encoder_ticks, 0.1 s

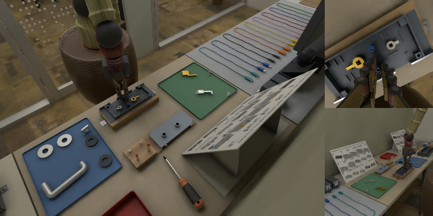R joints 28 -5 39 119 0 27 11, 357 -173 883, 0 0 -100, -63 -78 0, 8. Torso joints 193. Base. Camera 826 -517 1479, -39 50 -77, 80 60 -1
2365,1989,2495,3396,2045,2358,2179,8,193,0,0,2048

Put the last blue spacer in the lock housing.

2366,1995,2499,3394,2048,2351,2175,0,193,0,0,2048
